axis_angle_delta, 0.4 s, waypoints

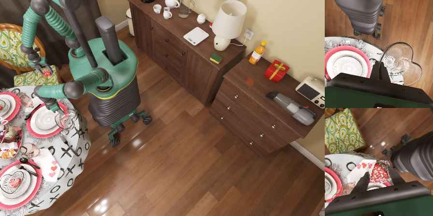R 350 -232 202, 0 0 -100, -91 40 0, 62. L 407 160 188, 0 10 -100, 5 99 10, 4. Base. Camera 216 1070 1436, -28 -36 -89, -79 61 0

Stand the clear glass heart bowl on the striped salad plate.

right position: -0.1 0.0 0.0; gripper: 6.2
left position: 4.5 -8.4 -1.8; rotation: 0.01 0.00 -1.00 12.4; gripper: 0.0
